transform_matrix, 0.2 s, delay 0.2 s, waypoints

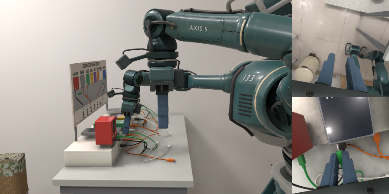R 533 -173 91, 18 0 -98, 0 -100 0, 9. L 364 330 242, 0 0 -100, 0 -100 0, 22. Base. Camera 337 992 392, 10 -99 -14, -100 -9 -3
right matrix: 0.984 0.004 0.176 0.533 0.003 -1.000 0.004 -0.173 0.176 -0.004 -0.984 0.091; gripper: 0.009
left matrix: 1.000 0.002 0.002 0.364 0.002 -1.000 -0.001 0.330 0.002 0.001 -1.000 0.242; gripper: 0.022
base: 0.000 0.000 0.000

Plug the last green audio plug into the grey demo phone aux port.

right matrix: 0.979 0.004 0.205 0.530 0.003 -1.000 0.005 -0.174 0.205 -0.004 -0.979 0.092; gripper: 0.000
left matrix: 1.000 0.008 0.009 0.364 0.008 -1.000 0.000 0.330 0.009 0.000 -1.000 0.242
